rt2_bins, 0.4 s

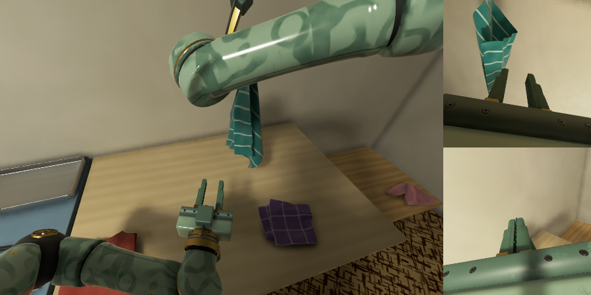R 589 -57 1286, 91 -39 -11, -39 -92 0, 2. L 429 23 1018, 99 -11 4, 11 99 0, 31. Base. Head 0 42. Camera 142 0 1403, 74 0 -67, 0 -100 0

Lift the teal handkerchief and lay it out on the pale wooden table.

0 137 109 130 128 128 81 255 129 112 127 128 128 135 183 128 128 128 128 128
